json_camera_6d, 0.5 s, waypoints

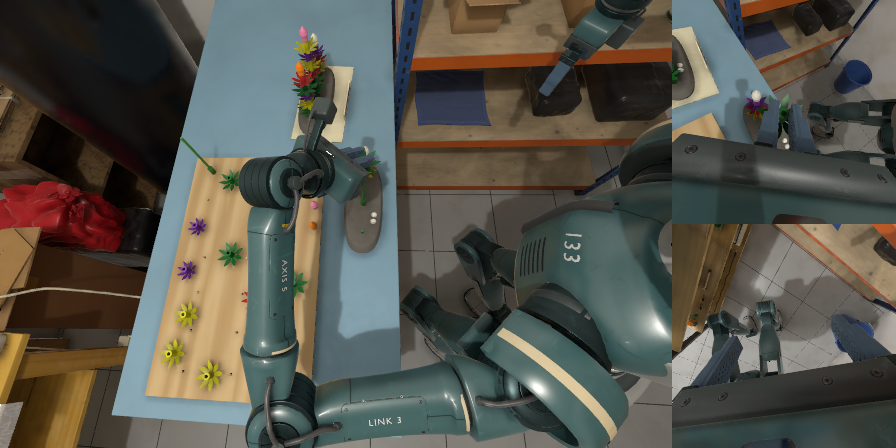R 443 -296 576, 8 33 94, 73 -66 17, 110. L 45 -115 518, 59 -32 75, 72 63 -29, 13. Base. Camera 681, -9 -33 -94
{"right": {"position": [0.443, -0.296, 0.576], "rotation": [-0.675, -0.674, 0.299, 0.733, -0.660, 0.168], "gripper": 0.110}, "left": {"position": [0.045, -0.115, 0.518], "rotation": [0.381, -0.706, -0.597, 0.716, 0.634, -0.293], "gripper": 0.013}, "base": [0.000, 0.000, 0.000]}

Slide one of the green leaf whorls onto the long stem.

{"right": {"position": [0.443, -0.296, 0.576], "rotation": [-0.675, -0.674, 0.299, 0.733, -0.659, 0.168], "gripper": 0.110}, "left": {"position": [0.054, -0.085, 0.605], "rotation": [0.381, -0.706, -0.597, 0.716, 0.634, -0.292], "gripper": 0.000}, "base": [0.000, 0.000, 0.000]}
